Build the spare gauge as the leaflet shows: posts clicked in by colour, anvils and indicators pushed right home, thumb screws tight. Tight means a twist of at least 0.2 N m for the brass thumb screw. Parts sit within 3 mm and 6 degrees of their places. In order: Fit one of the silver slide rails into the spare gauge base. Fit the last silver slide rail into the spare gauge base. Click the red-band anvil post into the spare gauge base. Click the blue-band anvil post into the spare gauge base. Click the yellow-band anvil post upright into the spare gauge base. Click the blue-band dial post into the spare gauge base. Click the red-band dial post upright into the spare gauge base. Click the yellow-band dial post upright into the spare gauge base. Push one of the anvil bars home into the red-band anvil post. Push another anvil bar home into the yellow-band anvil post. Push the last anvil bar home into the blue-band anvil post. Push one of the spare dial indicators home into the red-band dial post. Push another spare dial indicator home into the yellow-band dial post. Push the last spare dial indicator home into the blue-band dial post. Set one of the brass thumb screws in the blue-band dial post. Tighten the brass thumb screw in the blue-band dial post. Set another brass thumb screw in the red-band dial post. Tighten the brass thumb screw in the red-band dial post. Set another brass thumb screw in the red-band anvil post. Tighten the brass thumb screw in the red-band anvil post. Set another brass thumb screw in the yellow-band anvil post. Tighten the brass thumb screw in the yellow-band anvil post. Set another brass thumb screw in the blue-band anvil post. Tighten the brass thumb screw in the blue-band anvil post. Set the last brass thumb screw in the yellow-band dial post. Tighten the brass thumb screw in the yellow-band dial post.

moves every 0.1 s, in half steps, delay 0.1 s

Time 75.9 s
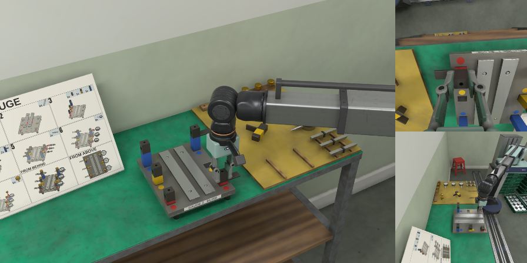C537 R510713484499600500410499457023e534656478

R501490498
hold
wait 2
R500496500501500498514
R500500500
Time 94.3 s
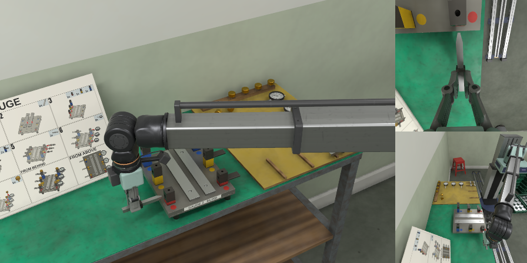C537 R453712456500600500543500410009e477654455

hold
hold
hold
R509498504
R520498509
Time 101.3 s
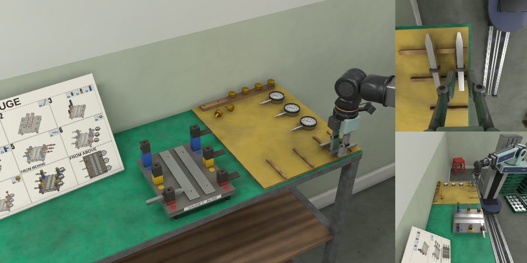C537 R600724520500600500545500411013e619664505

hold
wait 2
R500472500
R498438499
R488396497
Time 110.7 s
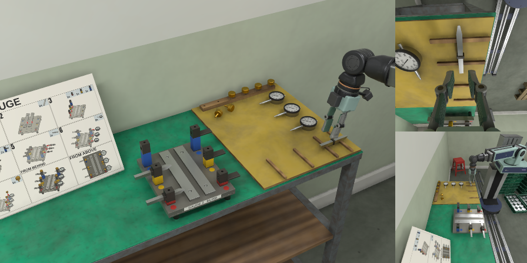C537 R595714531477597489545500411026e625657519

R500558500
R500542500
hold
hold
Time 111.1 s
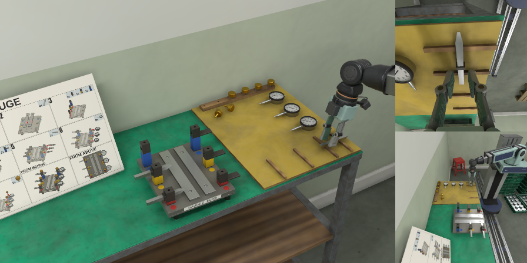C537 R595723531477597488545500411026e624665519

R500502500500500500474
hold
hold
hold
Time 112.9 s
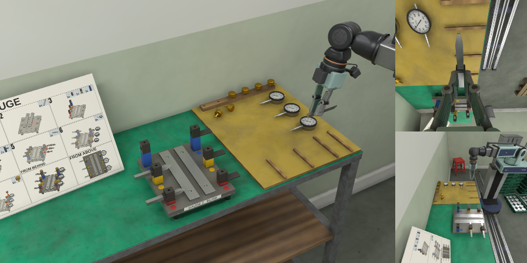C537 R577691527477597489545500411009e612640517

R329494460
R329498460499502502500
R328500462
R327500461
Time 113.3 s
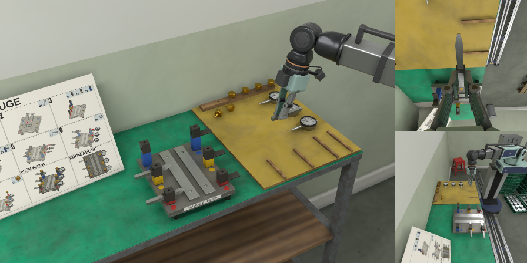C537 R550690521477597489545500411009e587637514

R328500462
R329500460
R329500460
R329498460
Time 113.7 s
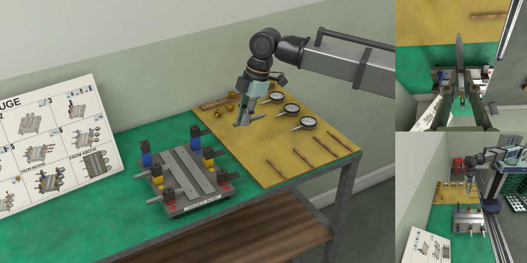C537 R523690514477597489544500410009e561637510

R328498462
R328498462500502500500
R330500463
R329500460
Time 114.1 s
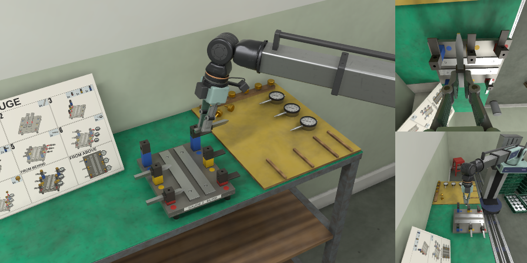C537 R495690508477597489544500410009e535637506

R329500460
R331500461
R331500461
R331500461
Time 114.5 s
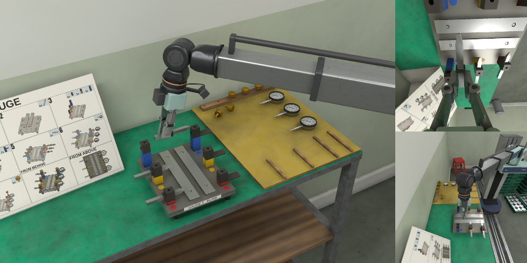C537 R468690502478597489543500410009e508637502

R331506461
R338516464499502502500
R369542469
R410564481
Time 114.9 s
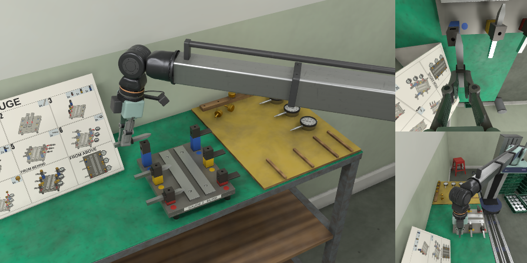C537 R441692496477597489543500410009e481637497

R458566492
R495552502
R513530506
R515514507
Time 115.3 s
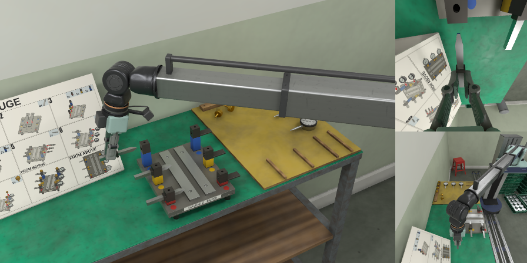C537 R434701494477597489543500410009e471646495

hold
hold
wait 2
R509500504
R520500509
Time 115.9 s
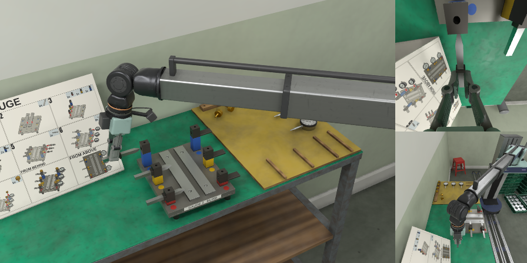C537 R435703495477597489543500410009e473648496

R531498514
R536498517
R540498518
R541500521
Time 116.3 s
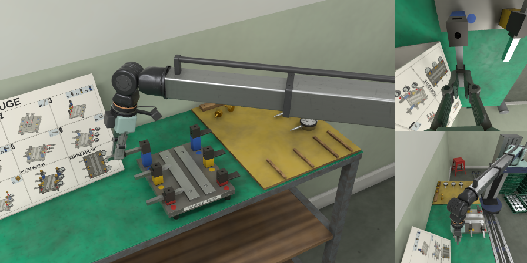C537 R439703497477597489543500410009e477648497

R541500521501500498500
R539500520
R536500517
R529498513
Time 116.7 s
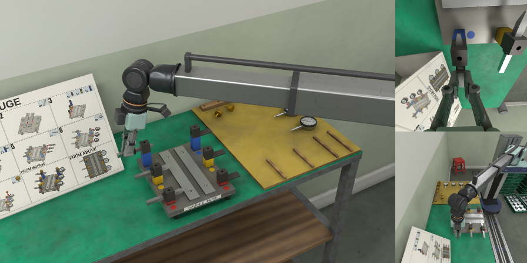C537 R445703500477597489543500410009e483648500

R520498509
hold
hold
R502500501500500500517
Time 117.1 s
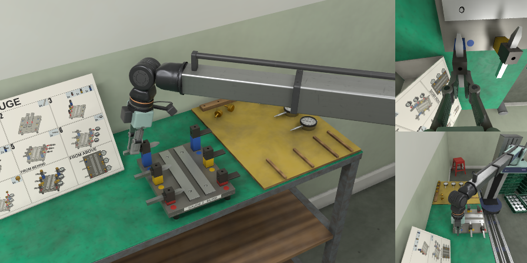C537 R449703501477597489543500410009e486648501

hold
hold
hold
hold
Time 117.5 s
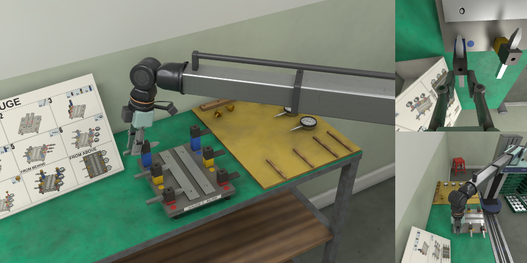C537 R449702502477597489543500410026e486648502

R498500499
hold
hold
R500474500
R505450502
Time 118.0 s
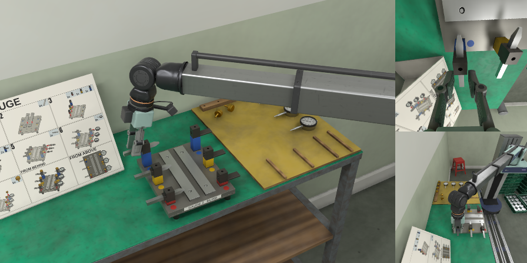C537 R449702502477597489543500410026e486648501

R539440516501500498500
R582452533
R620474550502500495500
R642488560502500495540
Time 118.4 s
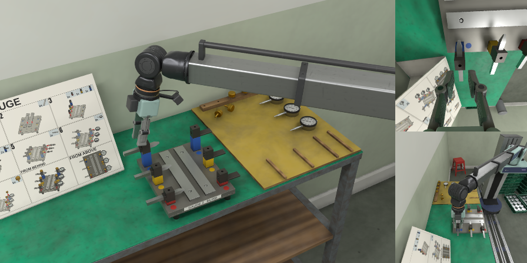C537 R456694504478597489543500410026e490641503

R652494562503500493540
R655498564503500493540
R657500565503498493540
R657500565503498493500
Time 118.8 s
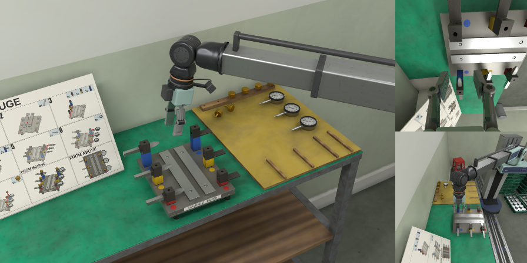C537 R480693514481598491543500410059e511639510

R657502565503498493500
R657500565504500491500
R657502565504500491500
R655500564504500491500
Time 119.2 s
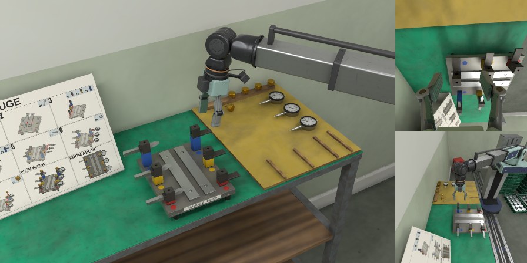C537 R505693525485599493544500410068e534639518

R655500564504498491500
R657500565504498491500
R657500565505498489500
R657500565505500489500
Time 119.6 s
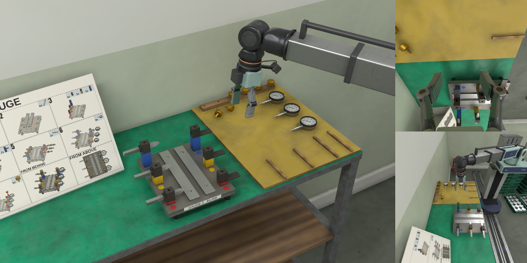C537 R530693535489599495545500410068e555639525

R655500564504500491500
R655502564504500491500
R657504565504498491500
R654512563506498492500
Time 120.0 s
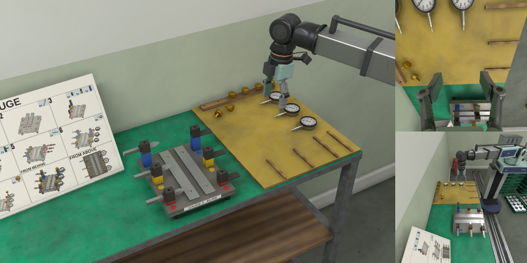C537 R555693546494600497545500410068e576639532

R646536560503500493500
R630562552503500493500
R598588540503500493500
R565600527
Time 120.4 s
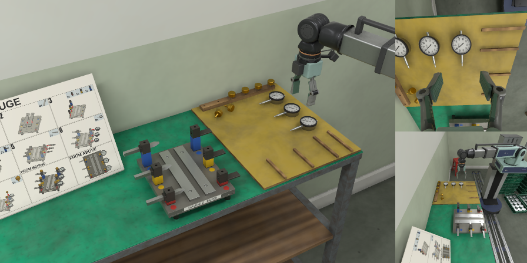C537 R578700555498600499545500411068e596642538

R533592515
R515574507
R505548502501500498500
R502526501
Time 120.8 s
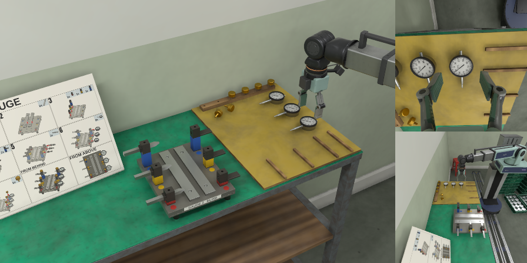C537 R584714558499600500545500411068e602655540

R500510500
hold
hold
hold
R500520500
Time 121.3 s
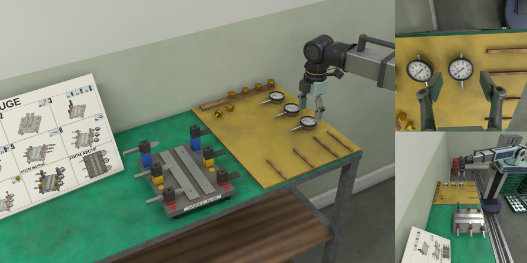C537 R585716558500600500545500411068e602657540

R500540500
R500558500
R500558500
R500542500
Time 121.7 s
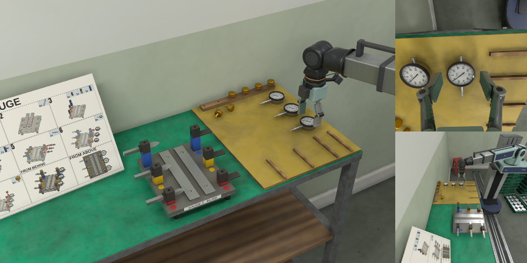C537 R585722558500600500545500411068e602662540

hold
R500508500
R500502500500500500460
R500502500500500500460
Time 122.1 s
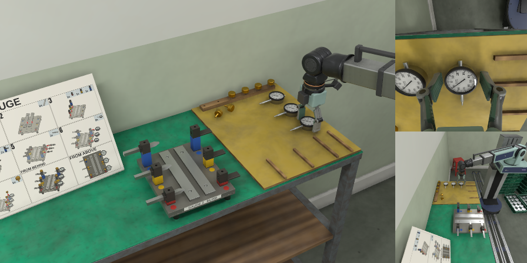C537 R585726558500600500545500411068e602666540

R500500500500500500460
hold
R500500500500500500460
R500500500500500500490
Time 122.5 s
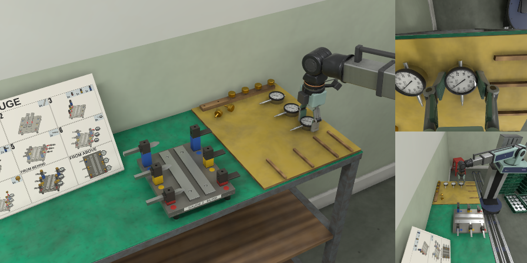C537 R585726558500600500545500411054e602666540

R500500500500500500490
R500500500500500500490
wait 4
R499472497
R492444490
R469424462
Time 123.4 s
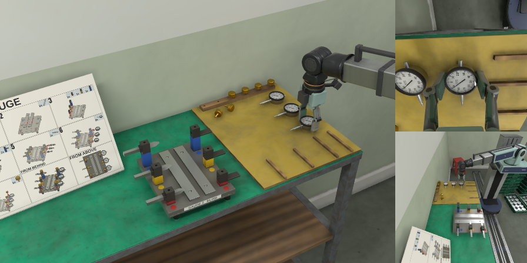C537 R584725558500600500545500411054e602666540

R443424428
R414446395500502500500
R399466375
R390484365
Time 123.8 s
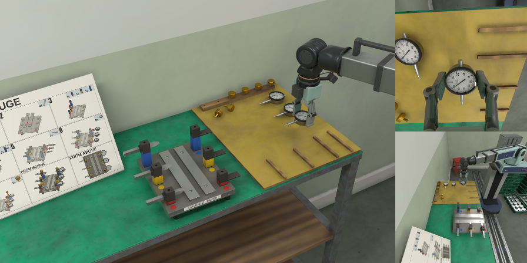C537 R575714546500600500545500411054e596656532

R387494361
R387498361
R387500361499502502500
R387500361
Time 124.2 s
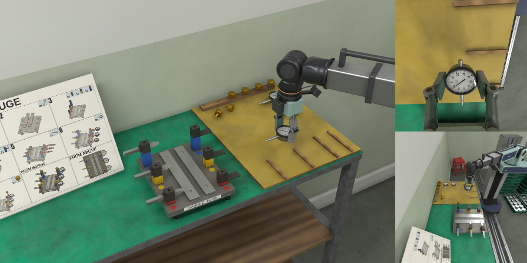C537 R557712524500600501544500410054e581655514

R388500364
R397500374498502499500
R408500388
R426504416
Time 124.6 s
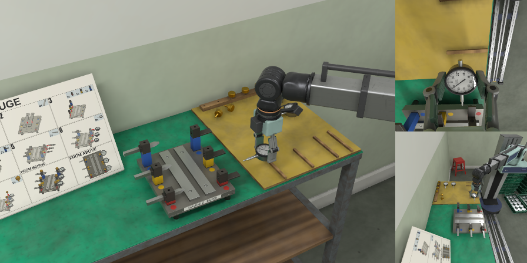C537 R540712503500600501543500410054e565655496

R443508441
R462508467499500502500
R479504484
hold
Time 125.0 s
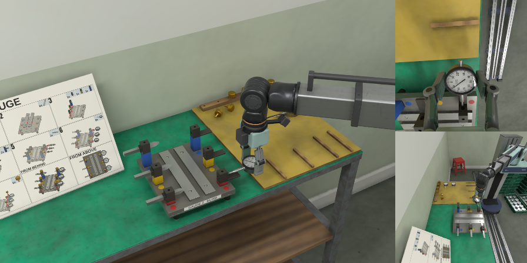C537 R531714494500600500543500410054e555656487

hold
R500500500
R500500500
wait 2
R491498496
R484498493
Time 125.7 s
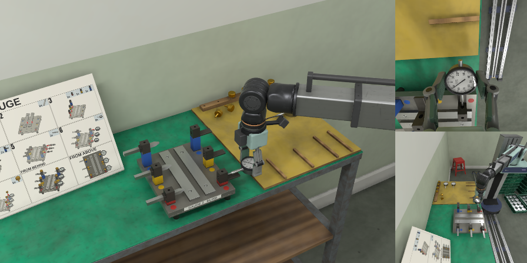C537 R530714493500600500543500410054e554656486

R475498488
R471498487
R469500486
R469500486
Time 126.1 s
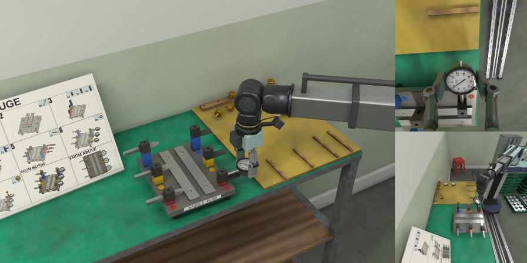C537 R526714491500600500543500410054e551656485

R471500487
R471498487
R473498488
R475498488
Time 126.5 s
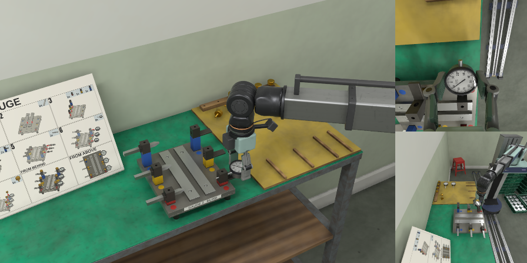C537 R521714489500600500543500410054e546656483

R482500492
hold
hold
R496500498499500502512
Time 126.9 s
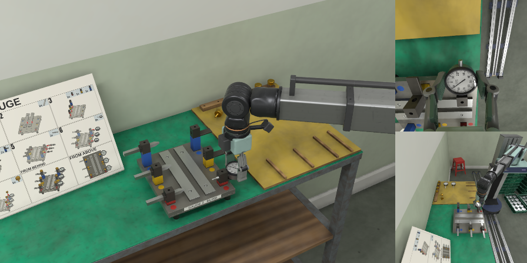C537 R519714488500600500543500410054e543656482

R498500499
hold
hold
R502500501
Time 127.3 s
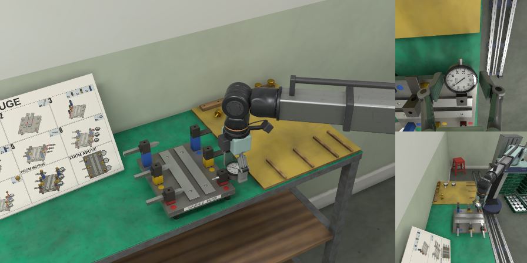C537 R519714488500600500543500410066e543656482

hold
hold
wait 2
R502472501
R505444509
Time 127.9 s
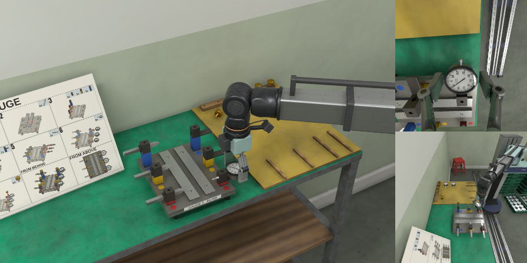C537 R519714488500600500543500410066e543656482

R524426539
R548430579
R571452615
R585474637
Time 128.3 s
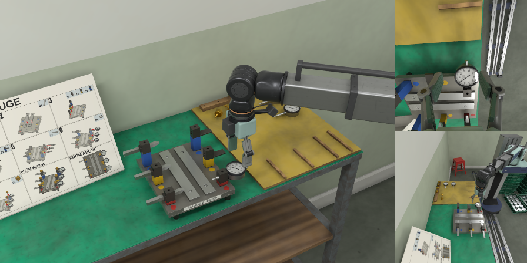C537 R523703495499600500543500410066e546648486

R591490647
R593498652501498498500
R595500653
R595500653
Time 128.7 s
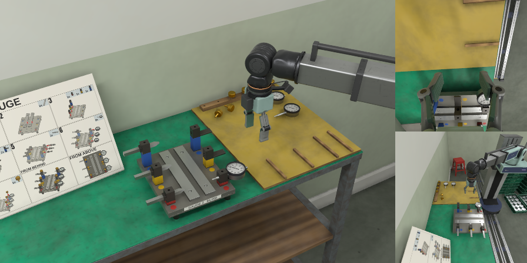C537 R538701518500600499543500410066e559645505

R595500653
R594500655
R594500655502498501500
R594502655
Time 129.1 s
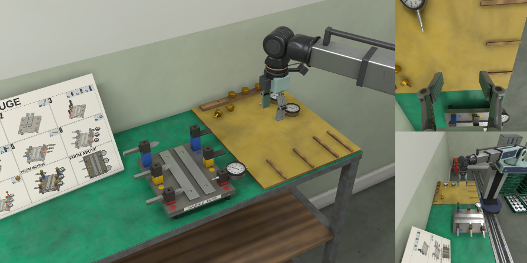C537 R553701543500600499544500410066e572645526

R593510652
R590522646501498498500
R577544625
R562564601
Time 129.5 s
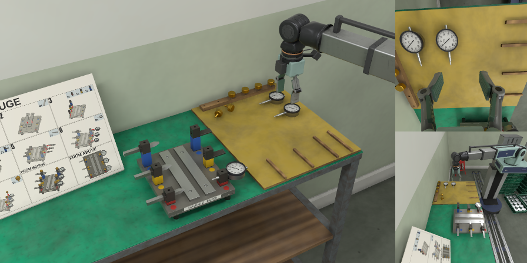C537 R568703567499600499545500411066e585646547

R540572562
R520568533
R508548512
R503528503
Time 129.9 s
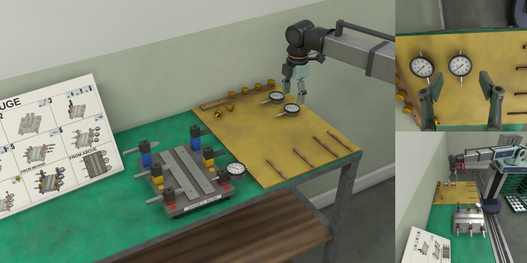C537 R574714577500600499545500411066e591655559

R502512501
R500504500
hold
hold
R498520499
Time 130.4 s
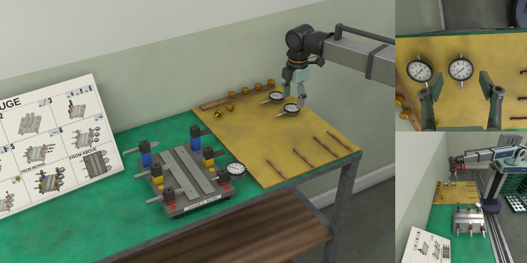C537 R574716578500600500545500411066e591658559

R500538500
R500556500
R500558500
R500542500
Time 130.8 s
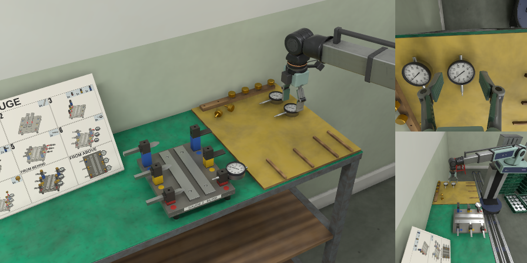C537 R574721578500600500545500411066e591662559

R500524500
hold
R500502500500500500460
R500500500500500500460
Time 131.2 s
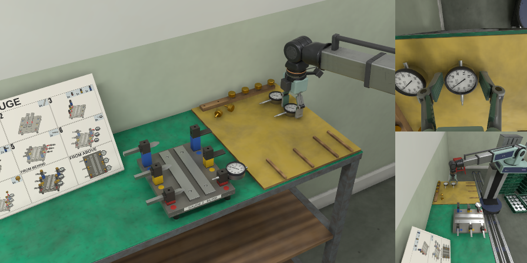C537 R574726578500600500545500411066e591666559

R500500500500500500460
R500500500500500500460
R500500500500500500490
R500500500500500500490
